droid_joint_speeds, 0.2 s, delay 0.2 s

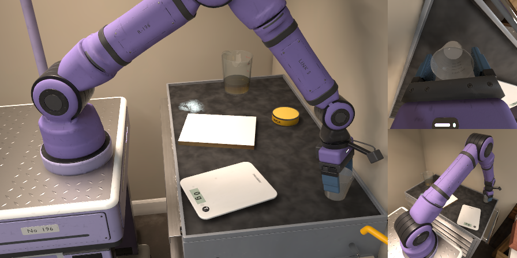R joints 12 50 -1 94 -13 27 43, 905 -248 55, 14 -15 -98, -70 -71 0, 73. Camera 479 -1017 714, 7 85 -52, 99 -10 -4

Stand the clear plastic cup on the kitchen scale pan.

[-0.02, -0.22, -0.02, 0.20, 0.02, 0.03, 0.03, 0.27]
